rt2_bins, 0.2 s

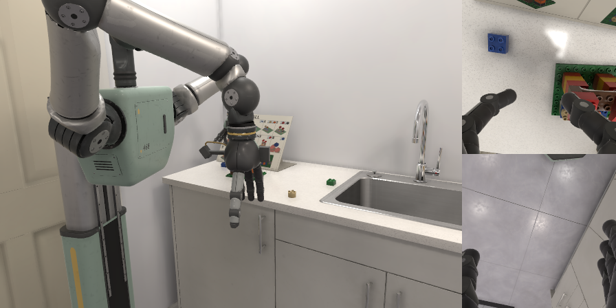R 462 -231 199, 0 0 -100, 0 100 0, 126, tips 0 -75 145, 23 74 147, 0 74 147, -23 74 147. L 162 755 133, -3 1 -100, 95 -32 -3, 48, tips 0 34 145, 23 -101 130, 0 -32 146, -23 -102 130. Base. Camera 633 -903 468, -27 94 -22, 96 27 -3

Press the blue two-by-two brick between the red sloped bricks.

0 128 129 128 128 128 128 0 128 128 128 128 128 128 128 128 128 128 128 128 106 147 108 129 127 122 156 128 128 128 128 127 127 128 128 128 128 128 128 128 128 128
